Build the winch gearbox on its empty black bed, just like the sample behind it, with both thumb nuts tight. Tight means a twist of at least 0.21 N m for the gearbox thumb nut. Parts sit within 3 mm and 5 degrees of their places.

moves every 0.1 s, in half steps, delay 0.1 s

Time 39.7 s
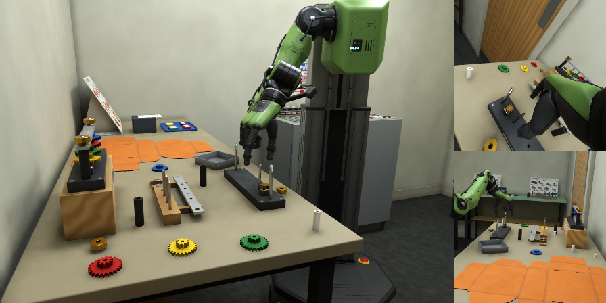C514 R519553444497600496430495429046t515505625i515589626m506543574r490540566e530536531

Rt500511500i500488500
R500500500t500511500i500488500 B500500496
Rt500509500i500488500 B500500489
Rt500509500i500489500 B500500485
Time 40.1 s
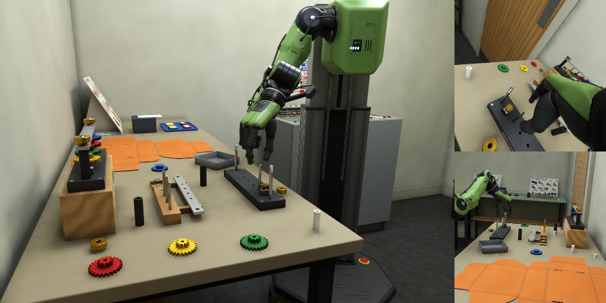C514 R519553445496600496429495429025t515518625i515574625m506543574r490540566e530536532

Rt500509500i500495500 B500500489
Rt500504500i500496500 B504500490
Ri500499500 B511500483
Rt500504499i500494499m500500499 B519500470
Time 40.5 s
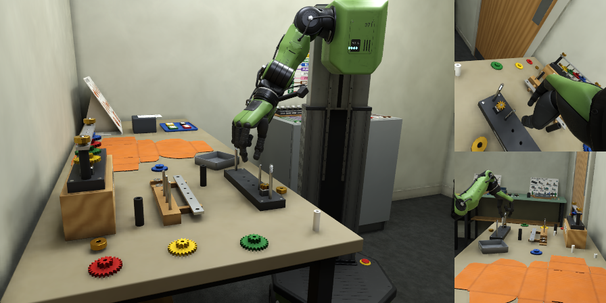C514 R514553448496600496427495432013t515526625i516566626m506543574r490540566e528536534

Rt500503500i500499500m500501500 B527499457
R497502499t500505499i500496499m500500499 B533498446
R498502501t499500500i500502500m500500501 B539498437
R498502501t500499500 B543497431
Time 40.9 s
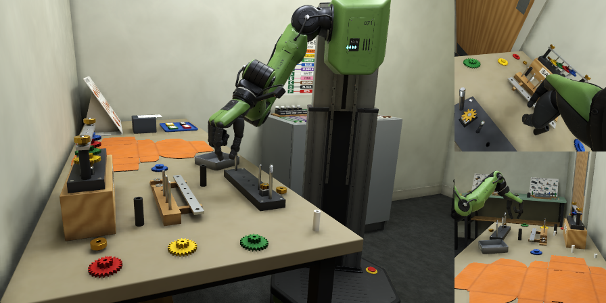C514 R496553450496600497418495443008t515530624i516562625m506544573r490540566e523536534

R498500501500502500500 B547497425
Ri499501500 B548497422
B549496422
B548496422
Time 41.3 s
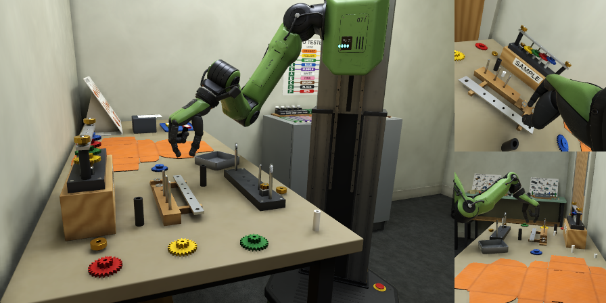C514 R469553459495600498407495463010t515529624i515564625m506544575r490540566e514536535

R501500502 B546497427
B541497435
B537498441
B531498450
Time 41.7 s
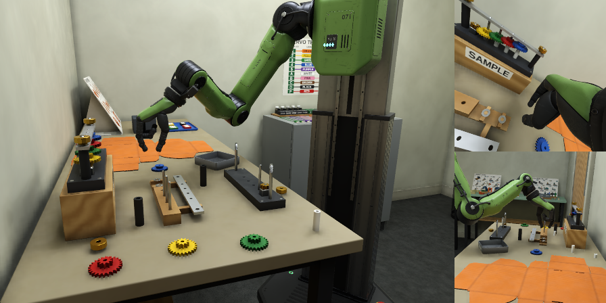C514 R446554473495600499402495483010t515529624i515564625m506544575r490540566e506536538

R500498500 B525499461
R502498499 B517499473
R502498499500498500500 B509499487
R504498499
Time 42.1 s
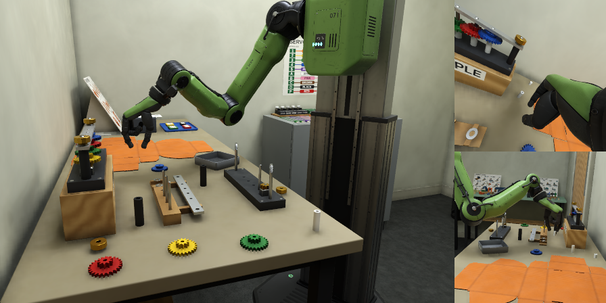C514 R435554481495600499400495493010t515529624i515564625m506544575r490540566e501536540

hold
hold
hold
R496500499 B500500500
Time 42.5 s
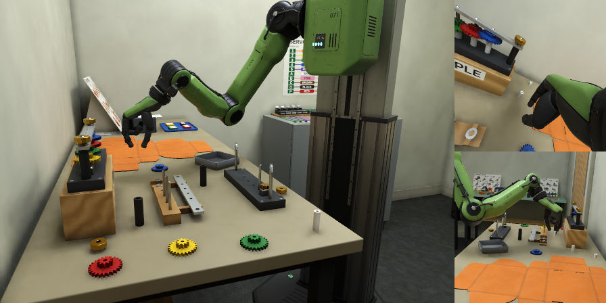C514 R436553481495600499400495493010t515529624i515564625m506544575r490540566e501536540

R477498500500504500500
R453498498500508500500
R427498496500510500500
R410500497500510500500
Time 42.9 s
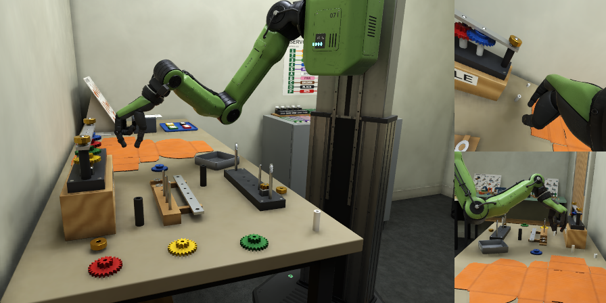C514 R429553481495600500400495496010t515529624i515564625m506544575r490540566e498535538

R402502498500510500500
R400506499
R400510499
R402516498
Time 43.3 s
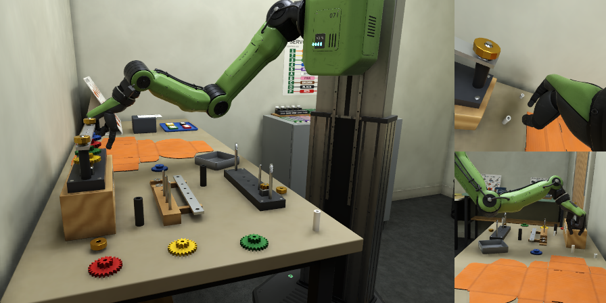C514 R408554480496600500400496502010t515529624i515564625m506544575r490540566e489528529

R406528499499498503500
R417540499499494503500
R443546501501492502500
R471544502501492502500
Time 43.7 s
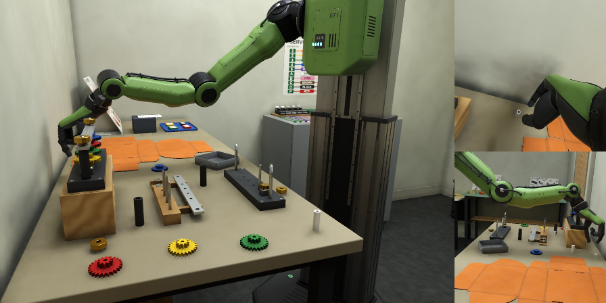C514 R390561479496600500400496499010t515529624i515564625m506544575r490540566e481518520

R490528501
hold
hold
R501500502
